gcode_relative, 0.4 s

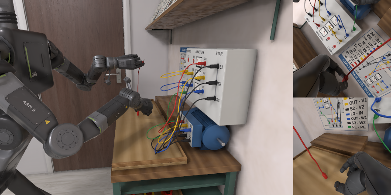R 481 145 93, -20 72 -67, 96 26 0, 14, tips 15 26 124, 15 68 126, 6 44 74, -10 40 66, -22 39 59. L 498 252 324, 76 64 4, -65 76 0, 1, tips 13 -35 125, 17 -57 126, 7 -44 64, -10 -42 57, -22 -41 52. Base. Camera 415 -754 418, 11 96 -28, 99 -11 -1

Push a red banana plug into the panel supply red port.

T1 G91 G1 X10.3 Y28.5 Z-14.9 A-0.2 B-0.1 C-0.1 S14.3
T2 G91 G1 X-0.5 Y0.2 Z24.2 A0.0 B0.0 C0.0 S0.0
T2 M100 (ring) 0.8 0.3 1.2
T2 M100 (little) -0.2 1.0 0.8
